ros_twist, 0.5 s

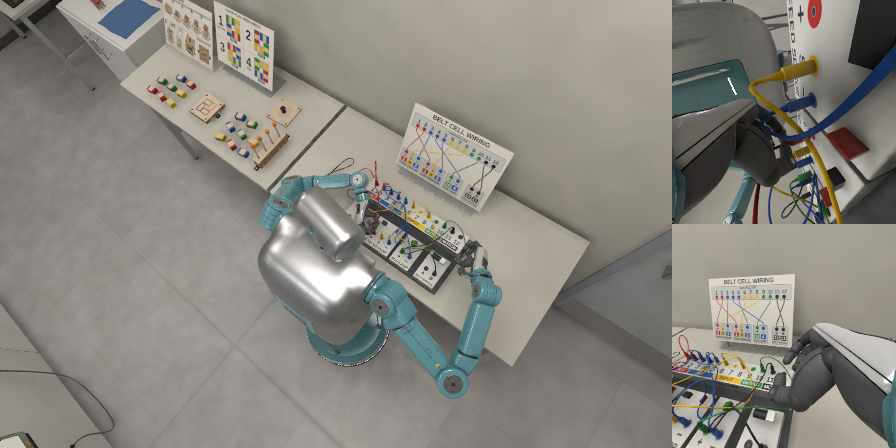R 376 -323 1061, 7 71 -70, 100 -9 0, 9, tips 17 30 106, 18 64 108, 7 44 75. L 314 2 900, 0 -85 -52, 100 0 0, 0, tips 18 -38 105, 21 -54 108, 6 -43 68. Base. Camera -136 -397 2387, 23 34 -91, 62 -77 -13

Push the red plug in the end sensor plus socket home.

right_twist: {linear: {x: 0.000, y: 0.000, z: 0.000}, angular: {x: 0.00, y: 0.00, z: 0.00}}
right_gripper: {position: 0.009}
right_thumb: {thumb_x: 0.000, thumb_y: 0.000, thumb_z: 0.000}
right_index: {index_x: 0.000, index_y: 0.000, index_z: 0.000}
right_middle: {middle_x: 0.000, middle_y: 0.000, middle_z: 0.000}
left_twist: {linear: {x: -0.001, y: 0.000, z: -0.007}, angular: {x: 0.00, y: 0.00, z: 0.00}}
left_gripper: {position: 0.000}
left_thumb: {thumb_x: 0.000, thumb_y: 0.000, thumb_z: 0.000}
left_index: {index_x: 0.000, index_y: 0.000, index_z: 0.000}
left_middle: {middle_x: 0.000, middle_y: 0.000, middle_z: -0.007}
cmd_vel: {linear: {x: 0.000, y: 0.000}, angular: {z: 0.000}}
